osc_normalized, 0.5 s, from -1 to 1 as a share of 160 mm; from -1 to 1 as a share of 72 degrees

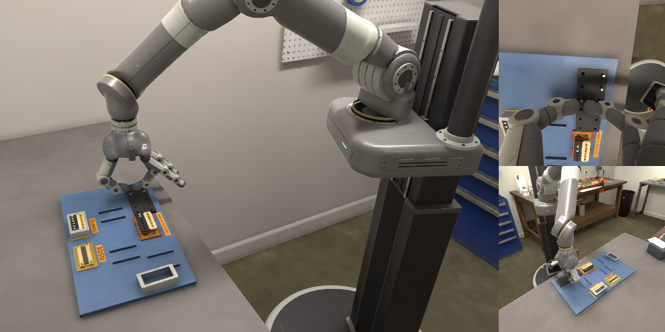R 669 -28 917, 1 0 -100, -95 -30 -1, 6, tips 0 -16 157, 30 124 157, 0 13 160, -30 125 157. Base. Camera 514 965 1566, -13 -85 -51, -99 12 4

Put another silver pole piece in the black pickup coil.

[-0.001, -0.003, -0.054, 0.000, 0.000, 0.000, 0.92, 0.000, 0.000, 0.000, 0.000, 0.000, 0.000, 0.000, 0.000, 0.000, 0.000, 0.000, 0.000, 0.000, 0.000, 0.000]
